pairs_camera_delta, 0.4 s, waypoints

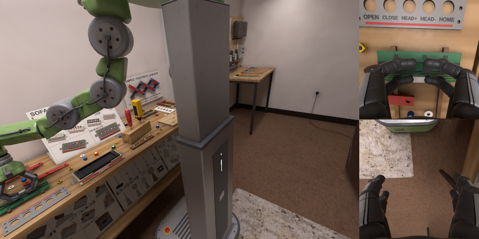R 297 184 1203, 10 90 42, -77 -20 60, 126, tips 18 -74 147, 18 74 147, -18 74 147, -18 -74 147. L -626 305 651, 25 92 29, -62 38 -69, 11, tips 18 15 129, 18 -12 127, -18 -18 130, -18 18 130. Base. Camera 1330, -9 -90 -43

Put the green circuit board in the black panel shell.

R: position x=+0 y=+0 z=+0 rotation rx=+0.0 ry=-0.1 rz=+0.1 index index_x=+0 index_y=+0 index_z=+0 middle middle_x=+0 middle_y=+0 middle_z=+0 ring ring_x=+0 ring_y=+0 ring_z=+0 | L: position x=+0 y=-6 z=-3 rotation rx=+0.0 ry=+0.1 rz=-0.1 grip=+1 thumb thumb_x=+0 thumb_y=+0 thumb_z=+0 index index_x=+0 index_y=+0 index_z=+0 middle middle_x=+0 middle_y=+7 middle_z=-3 ring ring_x=+0 ring_y=-6 ring_z=-3 | base forward=+0 left=+0 turn_left=+0.0
